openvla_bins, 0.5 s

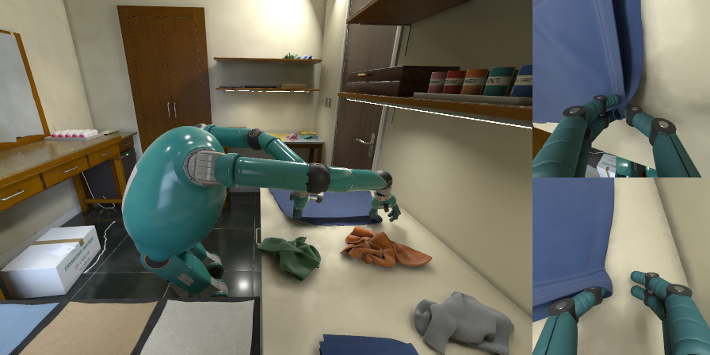R 500 168 1015, 37 68 64, 93 -23 -30, 27, tips 0 -24 146, 12 21 147, -12 20 147. L 131 163 1014, -2 73 69, -15 68 -72, 0, tips 0 5 146, 12 -8 146, -12 -7 148. Base. Camera 1347, 1 -93 -36

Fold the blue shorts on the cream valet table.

136 128 128 128 128 128 27 128 130 127 128 128 128 128 128 128 128 128 128 128 128 128 0 128 128 128 128 128 128 128 128 128 128 128 128
